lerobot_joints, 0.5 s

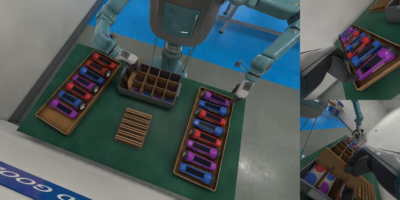R joints 51 33 -31 92 90 -87 -55, 485 -143 937, 0 19 -98, -4 98 19, 0, tips 15 40 124, 21 53 125, 4 53 125. L joints 37 91 -53 118 53 -37 44, 434 421 884, 0 -1 -100, -100 3 0, 27, tips 15 -18 124, 15 -76 125, 6 -44 74. Torso joints 293. Base. Camera 910 66 1642, -37 -9 -93, -33 94 5
{"right_j1.pos": 50.6, "right_j2.pos": 33.2, "right_j3.pos": -31.3, "right_j4.pos": 92.2, "right_j5.pos": 90.0, "right_j6.pos": -86.8, "right_j7.pos": -55.0, "right_grip.pos": 0, "right_thumb_x.pos": 14.8, "right_thumb_y.pos": 39.7, "right_thumb_z.pos": 123.8, "right_index_x.pos": 20.9, "right_index_y.pos": 52.6, "right_index_z.pos": 125.1, "right_middle_x.pos": 4.0, "right_middle_y.pos": 53.0, "right_middle_z.pos": 125.0, "left_j1.pos": 37.1, "left_j2.pos": 91.4, "left_j3.pos": -53.1, "left_j4.pos": 118.2, "left_j5.pos": 52.8, "left_j6.pos": -37.5, "left_j7.pos": 44.3, "left_grip.pos": 28, "left_thumb_x.pos": 15.0, "left_thumb_y.pos": -17.7, "left_thumb_z.pos": 124.2, "left_index_x.pos": 15.3, "left_index_y.pos": -76.4, "left_index_z.pos": 125.1, "left_middle_x.pos": 6.4, "left_middle_y.pos": -43.7, "left_middle_z.pos": 73.9, "t1.pos": 292.7, "forward.pos": 0.0, "left.pos": 0.0, "turn_left.pos": 0.0}

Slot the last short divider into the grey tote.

{"right_j1.pos": 49.1, "right_j2.pos": 33.0, "right_j3.pos": -31.7, "right_j4.pos": 91.2, "right_j5.pos": 89.3, "right_j6.pos": -85.5, "right_j7.pos": -57.0, "right_grip.pos": 0, "right_thumb_x.pos": 16.1, "right_thumb_y.pos": 53.8, "right_thumb_z.pos": 118.7, "right_index_x.pos": 20.3, "right_index_y.pos": 44.0, "right_index_z.pos": 121.4, "right_middle_x.pos": 4.4, "right_middle_y.pos": 47.6, "right_middle_z.pos": 122.4, "left_j1.pos": 37.1, "left_j2.pos": 91.3, "left_j3.pos": -53.1, "left_j4.pos": 118.2, "left_j5.pos": 52.8, "left_j6.pos": -37.5, "left_j7.pos": 44.3, "left_grip.pos": 29, "left_thumb_x.pos": 15.1, "left_thumb_y.pos": -17.6, "left_thumb_z.pos": 124.2, "left_index_x.pos": 15.4, "left_index_y.pos": -76.4, "left_index_z.pos": 125.0, "left_middle_x.pos": 6.4, "left_middle_y.pos": -43.7, "left_middle_z.pos": 73.7, "t1.pos": 292.8, "forward.pos": 0.1, "left.pos": 0.0, "turn_left.pos": 0.0}
